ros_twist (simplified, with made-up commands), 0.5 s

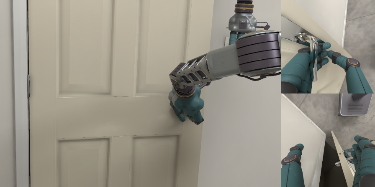R 521 -504 1150, 0 0 -100, 0 100 0, 202, tips 0 -119 232, 37 116 235, 0 116 235, -37 116 235. L 712 -315 920, -5 -78 -63, -70 47 -53, 0, tips 0 11 229, 37 -2 231, 0 -11 234, -37 -10 232. Camera 568 1328 1356, 22 -95 -21, -97 -23 5

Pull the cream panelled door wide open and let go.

right_twist: {linear: {x: 0.000, y: 0.001, z: 0.000}, angular: {x: 0.00, y: 0.00, z: 0.00}}
right_gripper: {position: 0.202}
right_thumb: {thumb_x: 0.000, thumb_y: 0.000, thumb_z: 0.000}
right_index: {index_x: 0.000, index_y: 0.000, index_z: 0.000}
right_middle: {middle_x: 0.000, middle_y: 0.000, middle_z: 0.000}
right_ring: {ring_x: 0.000, ring_y: 0.000, ring_z: 0.000}
left_twist: {linear: {x: -0.029, y: 0.231, z: 0.021}, angular: {x: 0.36, y: -0.46, z: -0.37}}
left_gripper: {position: 0.000}
left_thumb: {thumb_x: 0.000, thumb_y: 0.020, thumb_z: 0.007}
left_index: {index_x: 0.000, index_y: -0.010, index_z: 0.003}
left_middle: {middle_x: 0.000, middle_y: -0.011, middle_z: 0.003}
left_ring: {ring_x: 0.000, ring_y: -0.009, ring_z: 0.003}
